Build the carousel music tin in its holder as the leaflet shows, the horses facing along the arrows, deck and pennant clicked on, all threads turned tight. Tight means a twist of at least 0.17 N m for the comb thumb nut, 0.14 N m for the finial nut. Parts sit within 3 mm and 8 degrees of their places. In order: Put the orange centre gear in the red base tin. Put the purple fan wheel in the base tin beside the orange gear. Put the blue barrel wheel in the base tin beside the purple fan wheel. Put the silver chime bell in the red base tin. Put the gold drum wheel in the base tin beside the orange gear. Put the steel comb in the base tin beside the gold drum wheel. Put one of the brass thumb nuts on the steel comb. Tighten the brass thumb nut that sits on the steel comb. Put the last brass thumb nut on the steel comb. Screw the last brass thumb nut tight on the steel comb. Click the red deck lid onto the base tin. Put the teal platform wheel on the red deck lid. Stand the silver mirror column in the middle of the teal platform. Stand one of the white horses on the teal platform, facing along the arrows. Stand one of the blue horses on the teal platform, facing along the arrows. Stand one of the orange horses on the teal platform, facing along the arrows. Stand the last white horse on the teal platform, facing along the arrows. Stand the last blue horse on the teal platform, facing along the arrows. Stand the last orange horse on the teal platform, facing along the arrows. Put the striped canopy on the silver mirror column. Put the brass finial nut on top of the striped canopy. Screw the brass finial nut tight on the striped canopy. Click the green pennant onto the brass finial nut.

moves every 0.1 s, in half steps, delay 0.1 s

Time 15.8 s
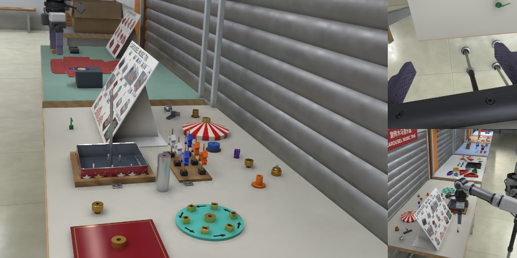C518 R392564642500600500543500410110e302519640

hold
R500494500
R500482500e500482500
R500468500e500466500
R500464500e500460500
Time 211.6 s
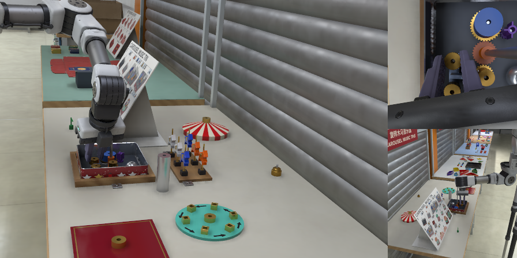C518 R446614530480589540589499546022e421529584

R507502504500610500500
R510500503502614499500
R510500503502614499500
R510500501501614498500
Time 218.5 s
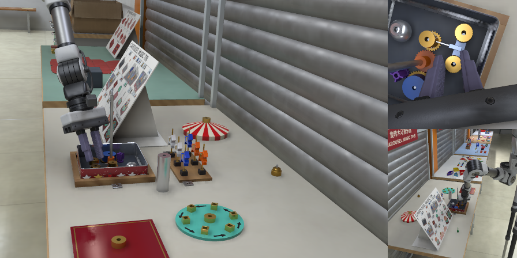C518 R448614528533589468430501429022e392494597

hold
R502500501500502500510
R502500501500502500509
Re497506503
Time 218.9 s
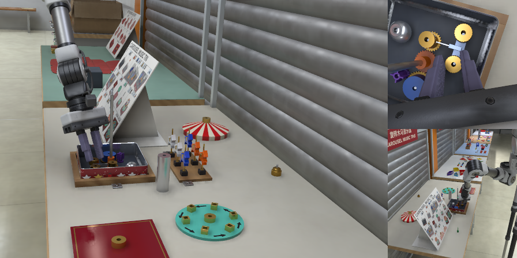C518 R448614528533589468430501429022e393494597

hold
R500500500
R500494500
R500492500500494500500e487510511
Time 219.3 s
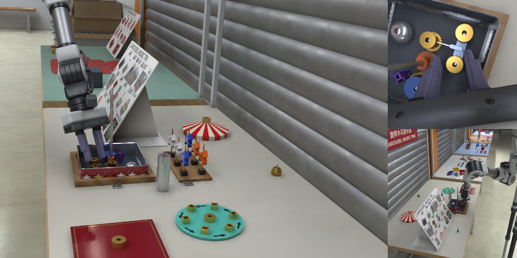C518 R449614528533589468429501430031e392495597

R500494500500466500500e461564541
R501498502500434500500
R503498505500408500500
R505498506501394498500
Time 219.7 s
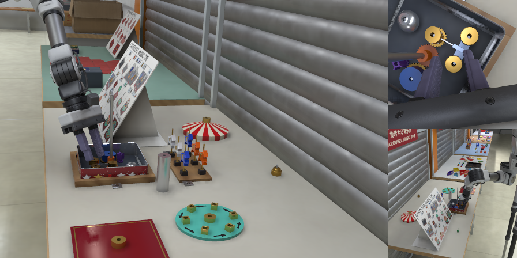C518 R449612529542589483461500408031e384512606

R505500506501386498500
R503500505500384500500e570610472
R498500506500386500500
R498500506502386501500
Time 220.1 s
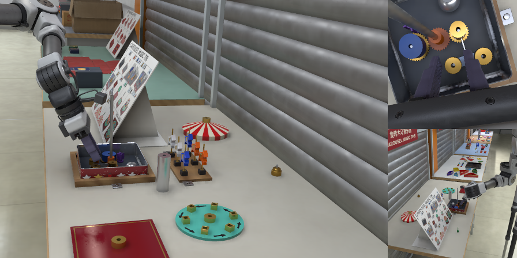C518 R449612530544589513529499404031e390532605

R494502505502386501500e588560440
R494502505501386502500e595500438
R493502504502386501500e595448438
R493500502502384501500e584422441
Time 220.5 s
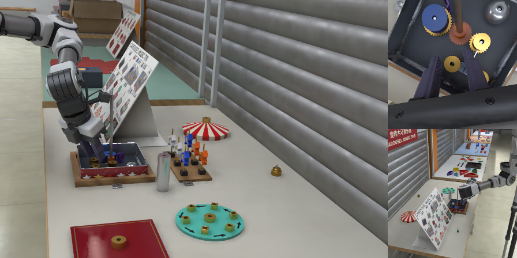C518 R448612531522589540588499453031e407542595

R493500502500384500500e563422447
R496498501500388500500e537454467
R494500498500400500500e517476484
R495502496500418500500
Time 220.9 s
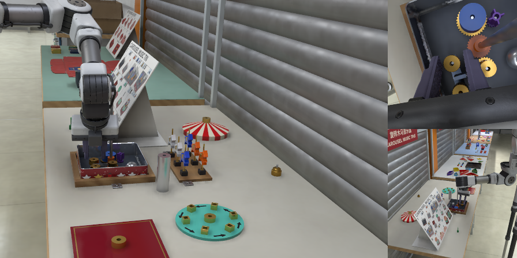C518 R447613531488589544596499528031e420529585

R498510499500452500500
R498518499500482500469
hold
R500504500
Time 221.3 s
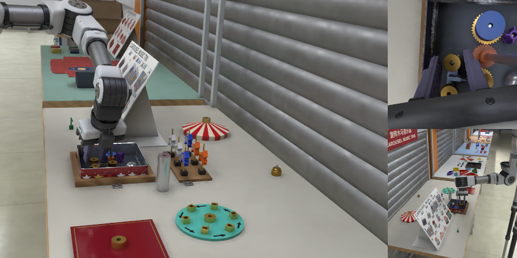C518 R446615530475589538583499555031e421530584

hold
hold
hold
R502500501500506500500
R501500502500528500500
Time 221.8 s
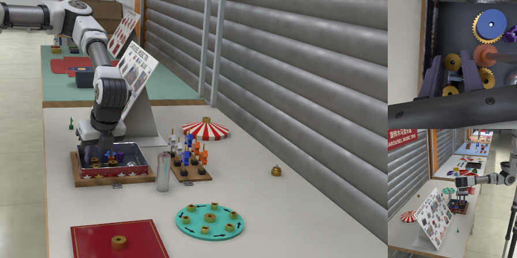C518 R446615530475589539584499555024e421530584

R503500503500554500500
R505500504500578500500
R508500502500588500500
R506500502500582500500
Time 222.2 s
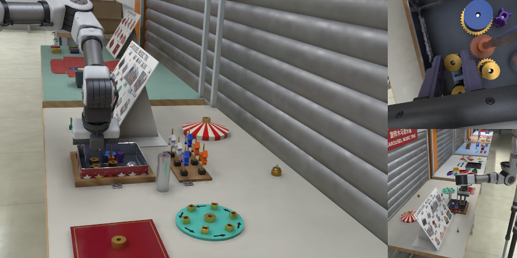C518 R446615531492589545598499519023e422527583

R506500500500566500500
R504500499500540500500
hold
hold
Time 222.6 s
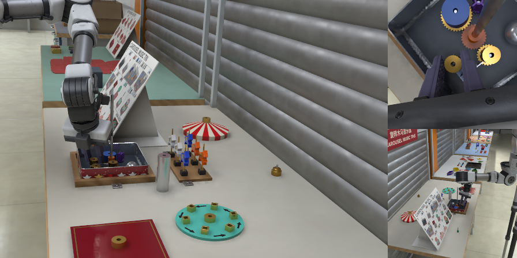C518 R447615531509589545598499482023e421521583

R502500499500504500510
R503500497500504500508
hold
hold
hold
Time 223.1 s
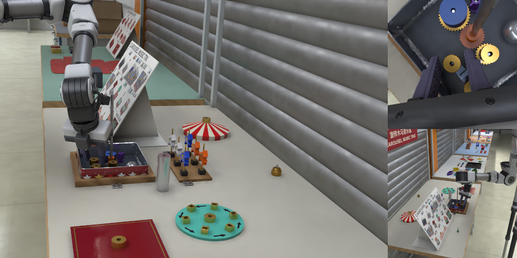C518 R447615530510589545598499481031e421521583

R500500500
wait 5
R498500499
hold
hold
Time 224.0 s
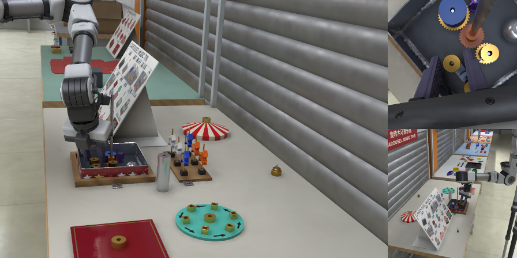C518 R447615530510589545598499480031e421521583

hold
R501492498
R500480492
R503466474501498498500
R507458454502496499515
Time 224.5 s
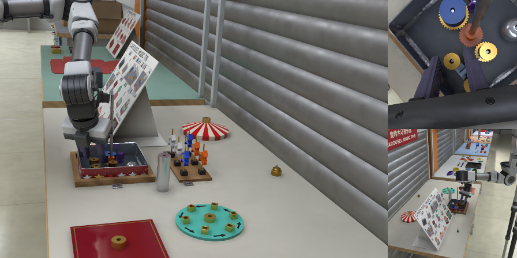C518 R447612529510589545598499480031e421520583

R517462428504494499500
R523474407506492500500
R529490394506494500500
R532498390506496500500
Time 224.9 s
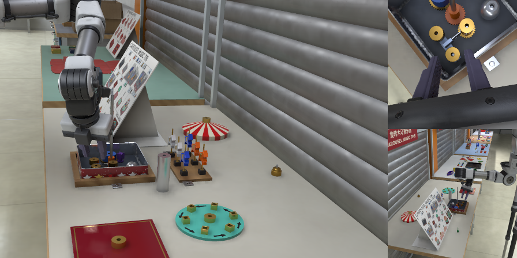C518 R450606514508587548599499485041e430519572

R532504390504496499500e553500382
R534506391e543496379
R536508392502498499500e534510389
R535508392502498501500e526528395
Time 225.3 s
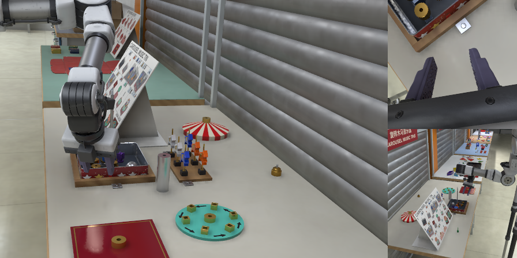C518 R458607489507586551599499487046e442521543

R536508390502498501500e519528391
R538508390
R538504390501498498500
R537502392501498498500
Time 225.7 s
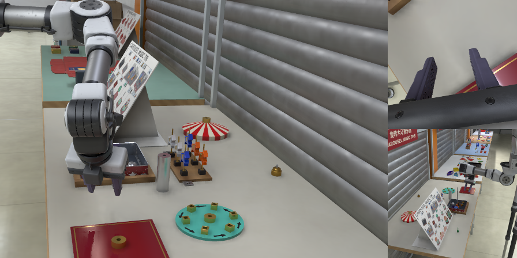C518 R464608470506585553599500489046e445525526

R537502392502498499500
R537502392
R537502394501498498500
R534500404501498498500
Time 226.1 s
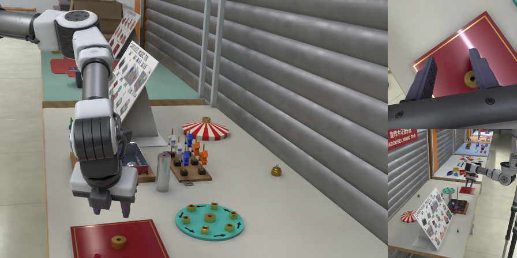C518 R470609448504584554600501491046e443530503

R525500426
R518500451
R511500476
hold
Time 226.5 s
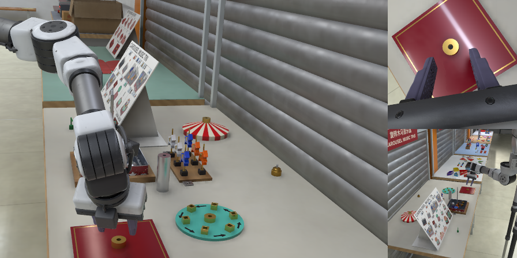C518 R475609435504584555600501492046e436534483

hold
hold
R498506506
R498516514
R497530526
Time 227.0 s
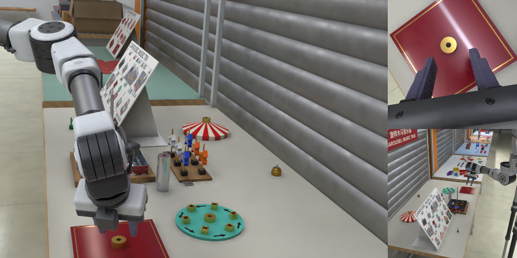C518 R475609435505584555600500492046e436534483

R497538532
R497540530502500501500
R499536525
R499526516
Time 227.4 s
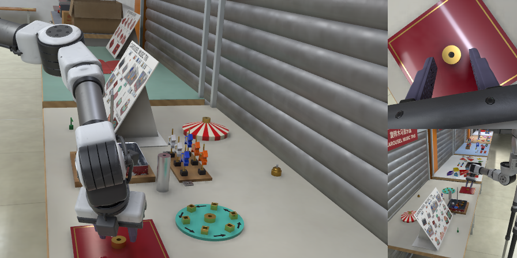C518 R474616440505583555600500491046e438537488

R499514510
hold
hold
R502500501
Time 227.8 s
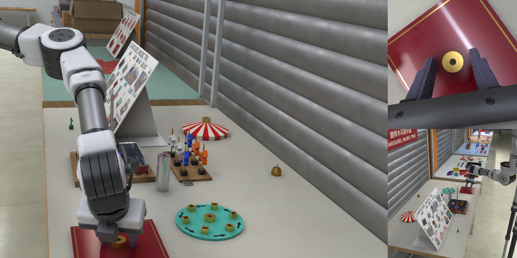C518 R474619443505583555600500491046e438538489

R502500501500500500460
R500500500500500500460
R500500500500500500460
hold
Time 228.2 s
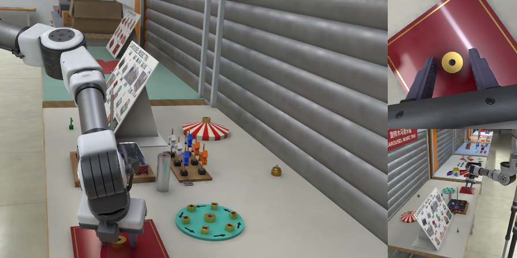C518 R474619443505583555600500491038e438538489

R500500500500500500469
hold
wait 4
R502490501
R501478504498500499500
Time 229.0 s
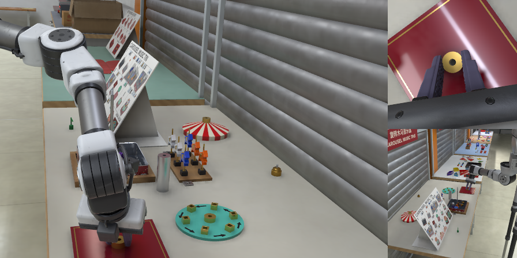C518 R474619443505583555600500491025e438538489

R500456515496502499500
R498438529494504500500
R499422546491506502500
R497418560491506504500
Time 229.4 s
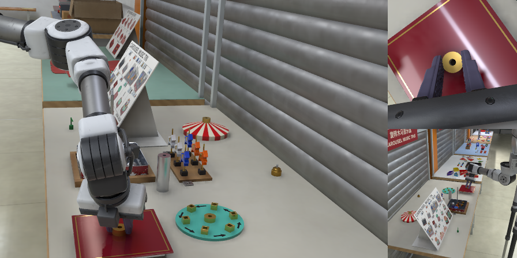C518 R474612445506585553599499490025e441533496

R494416571491504502500
R493418575493504502500e507430598
R490420578e497420591
R489424580498500501500e490424587
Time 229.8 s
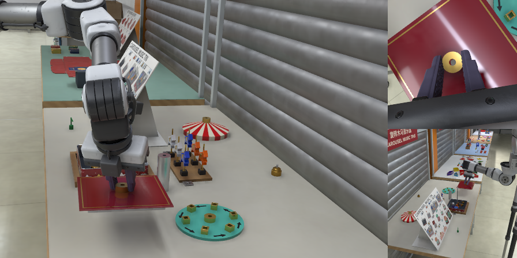C518 R474595458507588547599499486025e445520516

R486426583498498501500e484432585
R485430587498496501500e479442588
R485432589e474450588
R484436591499496502500
